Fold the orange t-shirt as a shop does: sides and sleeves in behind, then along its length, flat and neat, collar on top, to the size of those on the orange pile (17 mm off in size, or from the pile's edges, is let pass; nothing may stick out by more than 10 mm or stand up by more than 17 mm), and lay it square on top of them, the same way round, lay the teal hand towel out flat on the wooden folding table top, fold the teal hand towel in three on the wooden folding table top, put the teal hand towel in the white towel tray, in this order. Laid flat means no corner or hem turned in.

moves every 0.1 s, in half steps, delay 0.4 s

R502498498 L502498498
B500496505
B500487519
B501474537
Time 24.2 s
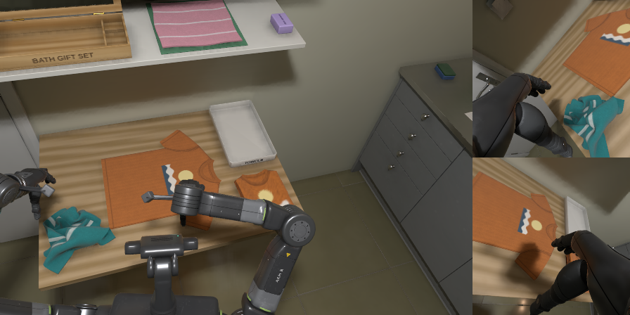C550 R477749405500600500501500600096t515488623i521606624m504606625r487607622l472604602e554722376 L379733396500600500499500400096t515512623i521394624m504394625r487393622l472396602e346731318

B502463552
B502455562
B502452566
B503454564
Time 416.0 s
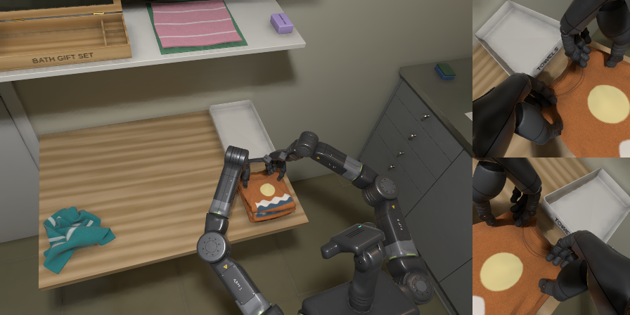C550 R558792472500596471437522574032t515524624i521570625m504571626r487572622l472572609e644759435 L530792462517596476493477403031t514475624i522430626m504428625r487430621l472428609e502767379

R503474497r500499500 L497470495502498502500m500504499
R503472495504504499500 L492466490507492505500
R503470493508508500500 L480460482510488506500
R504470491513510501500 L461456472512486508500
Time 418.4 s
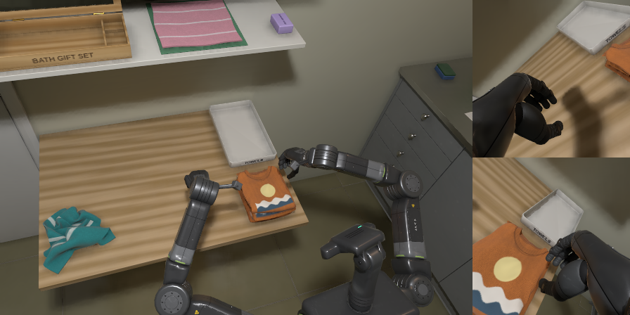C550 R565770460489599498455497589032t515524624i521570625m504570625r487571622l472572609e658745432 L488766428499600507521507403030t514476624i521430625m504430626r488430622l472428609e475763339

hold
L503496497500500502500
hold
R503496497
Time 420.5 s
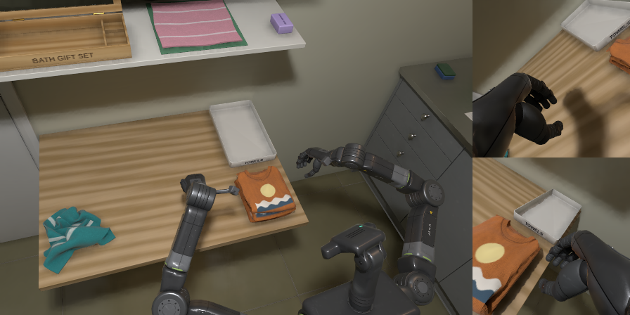C550 R584774466470595490451494587032t515524624i521570625m504570625r487571622l472572609e682756431 L486765425498600509522509403030t514476624i521430625m504430626r488430622l472428609e474764335

R536538517489496523500
R532540516489496523500
R530544514488494521500
R525544513490494521500
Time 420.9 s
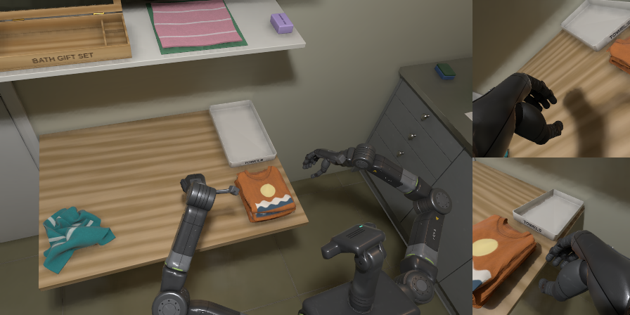C550 R591780470458589482449493586032t515524624i521570625m504570625r487571622l472572609e692764428 L486765425498600509522509403030t514476624i521430625m504430626r488430622l472428609e474764335

R523542511490496519500
R521538510491496516500
R516536507491496514500
R511530506492498512500
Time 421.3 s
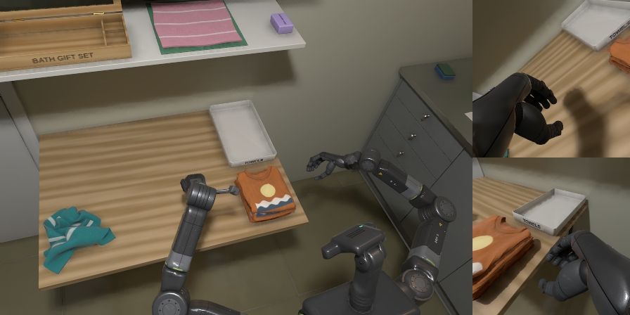C550 R596787472447581475447492585032t515524624i521570625m504570625r487571622l472572609e700773425 L486765425498600509522509403030t514476624i521430625m504430626r488430622l472428609e474764335

R507518503495498507500
hold
hold
hold
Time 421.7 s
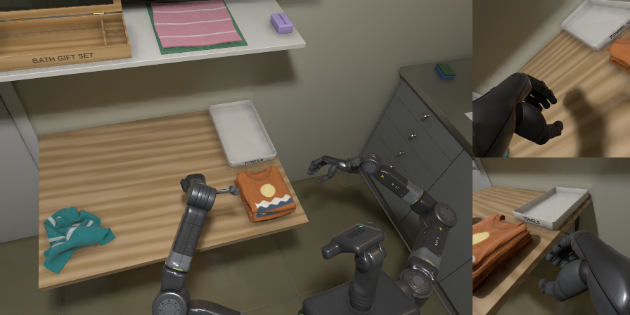C550 R600795475439572467446491583032t515524624i521570625m504570625r487571622l472572609e703780423 L486765425498600509522509403030t514476624i521430625m504430626r488430622l472428609e474764335

hold
hold
R500500498
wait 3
Lt501501501i500499500
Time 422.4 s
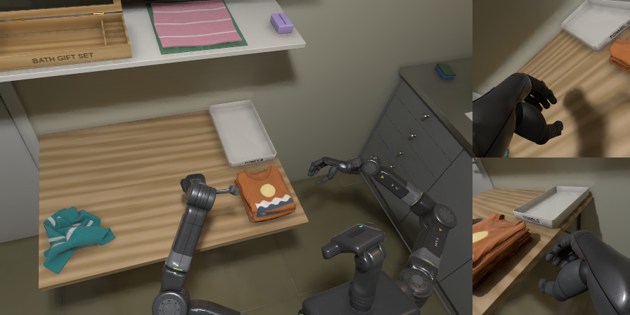C550 R600797475437570466445491583032t515524624i521570625m504570625r487571622l472572609e704782422 L486765425498600509522509403030t514476624i521430625m504430626r488430622l472428609e474764335

R500496500 Lt515494501i500488501m500495501r500499500
Re500494502 Lt539476493i502467497m500475504r499488502l499495500
Lt550456477i504444485m500443496r498465500l496484498
Lt535443462i504446477m501430479r496440486l491468491
Lt502442456i503463477m501452478r496444476l491462482
Lt490462470m501479485r498469482l494471482
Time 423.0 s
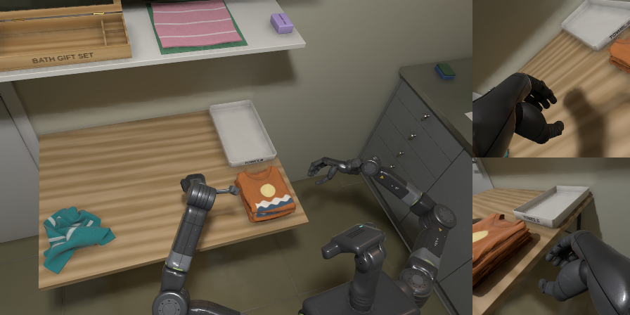C550 R600797475437570466445491583032t515524624i521570625m504570625r487571622l472572609e704782422 L486765425498600509522509403032t519475625i521427625m504429626r488430622l472428609e474764335

Lt493485487i501497497m500491492r499489491l498487490
Lt497500501i501505505m500503503r500496497l499494495
Lt496509511i502510509m500546520r501524515l500507505
Lt488514516i502521515m501596502r505578513l506544514
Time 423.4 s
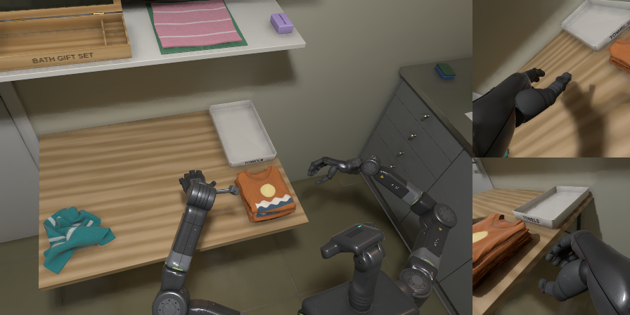C550 R600797475437570466445491583032t515524624i521570625m504570625r487571622l472572609e704781422 L486765425498600509522509403044t571424596i525368608m504363617r484379617l465403605e474764335

Lt479518515i502523515m501597454r507600473l514577492
Lt478513509i501518510m500556442r505569443l514567460
Lt484508503i500510505r502523446l514532455
Lt493503500l505505475
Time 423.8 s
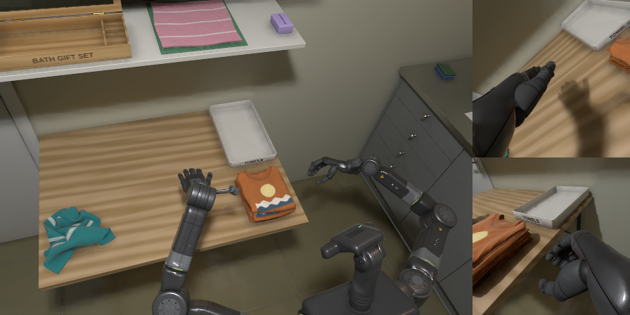C550 R600797475437570466445491583032t515524624i521570625m504570625r487571622l472572609e704781422 L486765425498600509522509403026t560400577i527363604m504355610r483359602l461381590e474764335

Lt499503500m500500494r501502494l501500492
R500496498t500499500i500501500m500501500r500501500l500501500 Lr500500498l501500498
R497488497502502498500 L503500497501500496500l501500498
R495478495503504493500t500498500i500502500m500502500r500502500l500502500 L509502494502500489500t499501500r500499499l500500498
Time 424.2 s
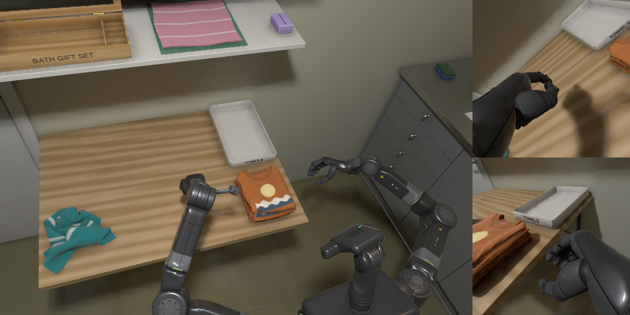C550 R600797475437570466445491583032t515524624i521570625m504570625r487571622l472572609e704781422 L486765425498600509522509403000t536418594i529388620m505460573r490463573l477462572e474764335

R492468491506504490500i500501500 L512506489501500485500
R488464490506504489500t500497500i500502500m500502500r500502500l500503500 L512508489502500483500
R485462489506504489500r500502500 L514510489502500481500l500499499
R483462489505504487500t500498500i500502500m500502500r500502500l500502500 L516512490502500481500
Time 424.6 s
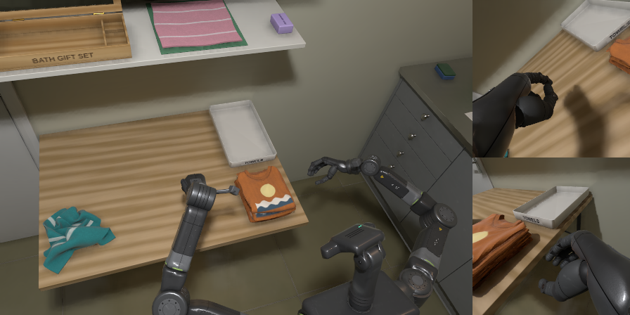C550 R600797475438571466446491583033t515523624i521571625m504571625r487571622l472573609e704780422 L486765425499600509522509403000t533422594i529390621m505460565r490463559l478463557e474764335

R481462490507504486500t500498500i500502500m500502500r500502500l500502500 L520512488502500479500
R481460488509506484500t500498500i500502500m500502500r500502500 L520514488503498477500
R479462486509506484500t500497500i500503500m500503500r500503500l500503500 L522516487503498477500
R477464487509506484500r500502500 L524518487503500475500
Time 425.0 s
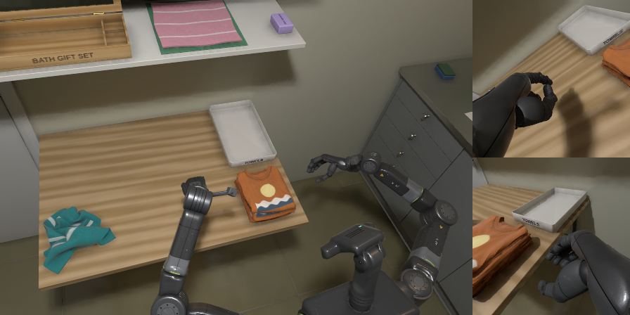C550 R598791474442576471447492585038t515521624i521573625m504573625r487574622l472576609e702776424 L489767423509599510523508403000t532422594i529390621m505460564r490462558l478463555e473766333

R472470486508506482500t500496500i500503500m500503500r500503500l500503500 L526520488503500475500
R470476486508506482500t500498500 L526520488505500474500
R470482484508506482500t500496500i500504500m500504500r500504500l500503500 L526522488505500474500e495516468
R470488484506506482500t500498500i500502500m500502500r500502500 L528522488504500472500
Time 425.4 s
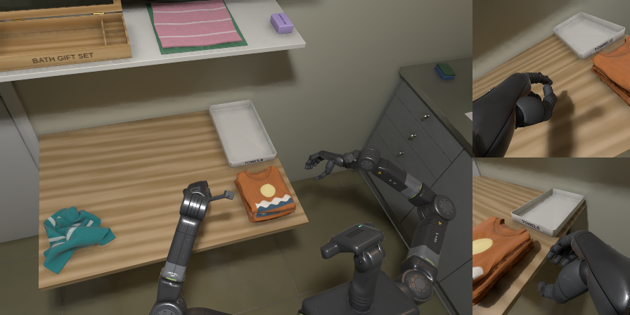C550 R595785472448582476449493586042t515519624i521575625m504575625r487576622l472578609e698770426 L493769422522597512524506403000t532422594i529390621m505460564r490462558l478462555e472770329

R468492484506508482500t500495500i500504500m500504500r500504500l500505500 L530524489504498472500
R466494485505508485500t500498500i500502500m500502500r500502500l500502500e454466512 L532524489505498474500
R464498483505506485500t500495500i500505500m500505500r500505500l501502500 L530526489505498474500
R462498484505506485500t500498500i500502500m500502500r500502500 L533526491507498474500
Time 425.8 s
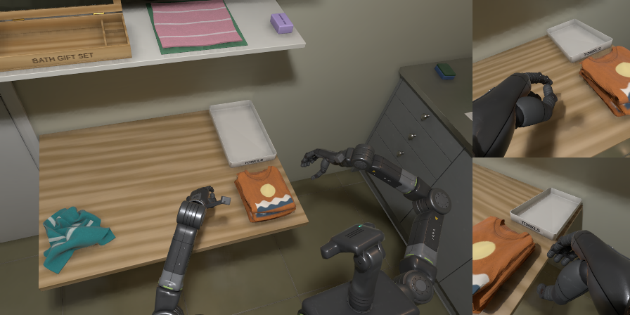C550 R589780470458589483452494588049t515515624i521579625m504579625r487580622l472582610e691764429 L499774419539591514525504403000t532422594i529390621m505460564r490462558l478462555e471773323

R462502484505506485500t500494500i500506500m500506500r500506500l501503500 L533528491507498474500
R460500484503506485500t500498500i500502500m501502500r500502500l500503500 L533528493505498476500
R461502482503506487500t500494500i500506500m501506500r500506500l500504499 L533528493505498476500
R462502484503506487500t501497500i500502500m500502500r500502500l500503499 L533528493505498476500
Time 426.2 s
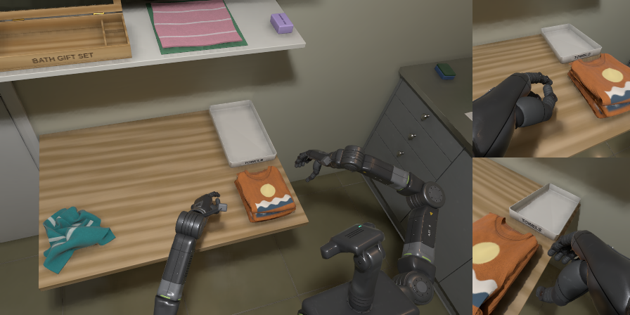C550 R584779468467593488456496590056t515511624i521582625m504582625r487583622l472585610e683758431 L504778418553583517527503404000t532422594i529390621m505460564r490462558l478462555e470776317

R462504484503506487500t501494500i500505500m500505500r500505500l500505498 L533526493506498478500
R462506486503506487500t500497500i500502500m500503500r500503500 L531524493504498481500
R464506485504504489500t500496500i500504500m500505500r500504500l500505498 L530524496504498481500
R468506486504504491500m500503500r500503500 L528522496504498483500
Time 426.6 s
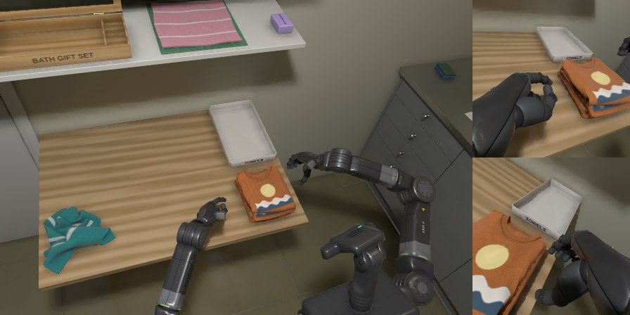C550 R575780464477597491459498591067t514506624i521588625m504588626r487588622l473589609e673754433 L512784417567571521529502404000t532422594i529390621m505460564r490462558l478462555e471779310

R473506487502504491500t500497500i500504500m500503500r500503500l499504498 L526520496503500485500
R477506489503504493500 L522516495503500487500
R486502493 L514510497
hold
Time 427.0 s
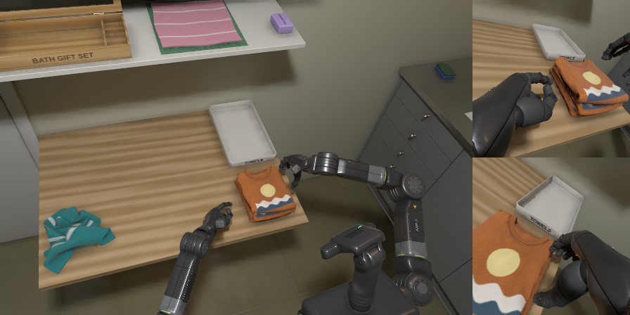C550 R568781462485599494463500593077t515501625i521592626m504593626r487593622l473593608e662750433 L518789416576560524530500405000t532422594i529390621m505460564r490462558l478462555e471781306

L504498499
R502498500
hold
hold
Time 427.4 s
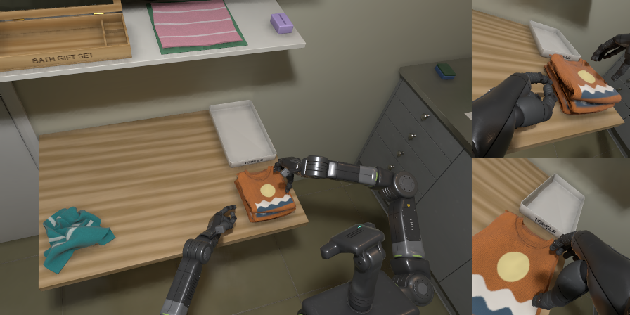C550 R563783460490599496465500594083t515498624i521596626m504596626r487596622l473594608e656749433 L522793415581553526531500405000t532422594i529390621m505460564r490462558l478462555e471782304

hold
L504496499
hold
hold
hold
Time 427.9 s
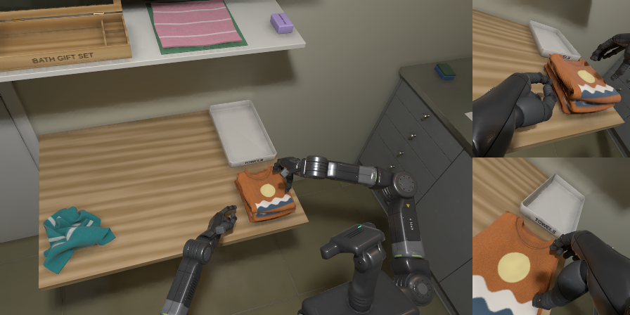C550 R563783460490599496465500594083t515498624i521596626m504596626r487596622l473593608e655749433 L522793416581553526531500405000t532422594i529390621m505460564r490462558l478462555e471782304

Lt500501502
Lt499515515i498501501m500502511r500502504l501501501
Lt494544530i495502502m500489540r499501529l502504513
Lt489570528i493506503m499458556r497473558l499493541
Lt487566514i494504502m499435545r496441556l495459551
Lt488549499i497502501m499446519r498432530l492431531
Lt493525496l496448508
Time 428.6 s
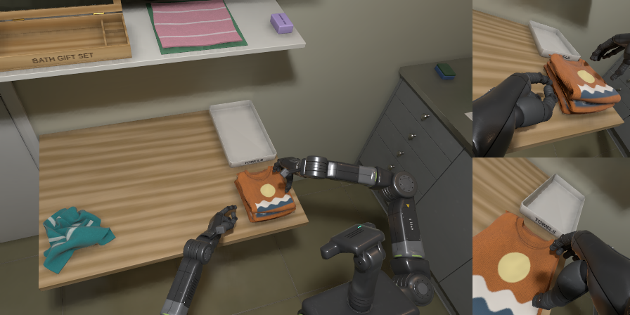C550 R563783460490599496465500594083t515498624i521596626m504596626r487596622l473593608e655749433 L522793416581553526531500405000t532426599i528390622m505461567r490463559l478463555e471782304

Lm500490499r501482498l499477496
Lt499504499r500494499l500491496
Ll500493496
Rt500499500r500501500l499504498 L504494501500500502500t499496501i500504501m500504500r500504500l500498499
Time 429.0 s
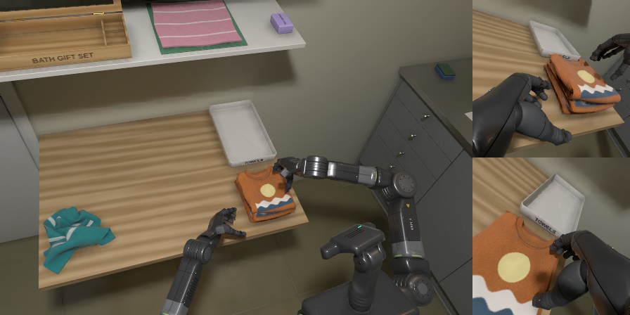C550 R563783460490599496465500594083t515498624i521596626m504596626r487596622l473593608e655749433 L522793416581553526531500405087t519501626i521394624m504403626r487412624l474425610e471782304

R502500498 L506486501500500508500t500492502m500503500
L511478502499498513500t500499500i500501500r500501500l499501501
R504502499 L513474503499498516500t500498500i500502500m500501500r500502500
R504502499 L513472505500498520500t500491502i500506502m500503501r500504500l500502501
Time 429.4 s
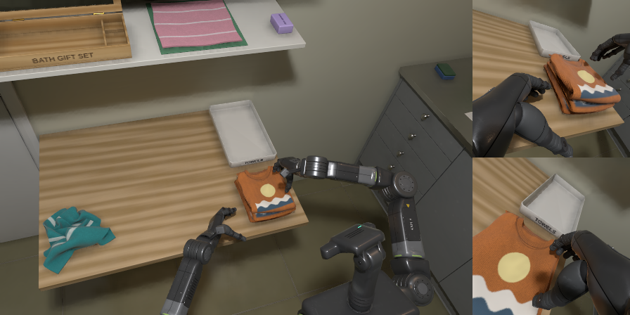C550 R563783460490599496465500594083t515498624i521596626m504596626r487596622l473593608e655749433 L522793416581553526531500405096t516512623i521394624m504394625r487393622l472398604e471782304

R504504499500500498500 L514470507501498522500t500497500i500503500m500503500r500501500l500501500
R502504498 L516468507501498522500t500497500i500504500m500505500r500504500l500502501
L518470508501498524500m500504500
R502502498t500501500 L519470510500498527500t500498500i500503500m500505500l500502501
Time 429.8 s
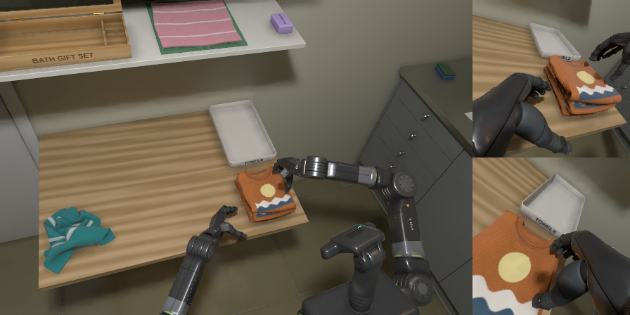C550 R563783460490599496465500594084t515497624i521596626m504596626r487597622l473594607e655749433 L523790416577559526531502405095t515508624i521398625m504397625r487397622l472400605e471781307

R504504499500498500500 L521472512500498527500t500495501m500501500r500503500l500503501
R504504499 L523476511500498527500t500486501i500506501m500503500r500505500l500504502
R504504499 L523480511500498529500t500498500i500503500m500504500r500503500l500500501e503480551
R502502498 L525484511500498529500t500501499i500502499m500505500r500504500l501504502
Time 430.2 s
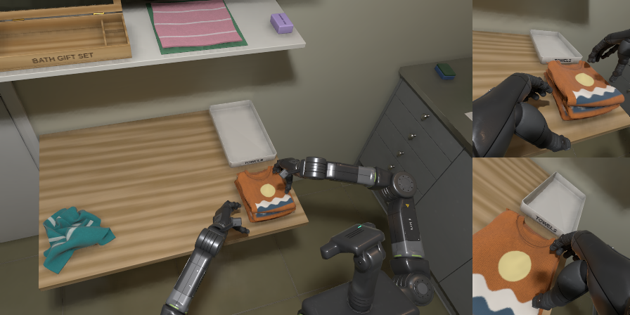C550 R563784460491599496465500594084t515497624i521596626m504596626r487597622l473594607e655749433 L525786418568568527532506405085t515503625i521403626m504401625r488401622l472401605e471780313

R502504498 L525488513500498531500t500502499i500501499m500505500r500503500
R502504500 L528494514498496529500i500503500m500505500r500504500l500505502
R502504500 L528496516498496529500t500497500i500505500m500505500r500504500l500503501
R502504500 L530496518498494529500t500497500i500505500m500505500r500504500l500505501
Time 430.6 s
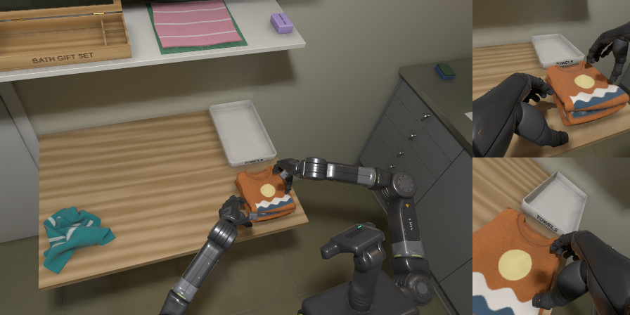C550 R563785460491599496464500593083t515498624i521596626m504596626r487597622l473594607e655750434 L528781420553580528532512406071t515493626i521409626m504406625r488407622l472405607e471777322

R502504498 L531496520500494529500t500497500i500504500m500504500r500504500l500504500
R502504498 L531498520500494527500t500497500i500505500m500505500r500505500l500503500
R504502499 L530498518500496527500t500497500i500505500r500505500l500503500
R504502499 L528498516499496525500t500496500i500505500m500505500r500505500l500504500
